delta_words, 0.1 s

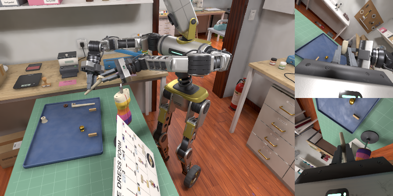R -282 475 798, -7 76 -65, 57 56 60, 14. L -208 416 787, -93 25 -27, -36 -49 79, 17. Base. Camera 751, 0 56 83, 100 0 0

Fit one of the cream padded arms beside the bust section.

R right 0 open 18 L right 0 close 6 B500500500
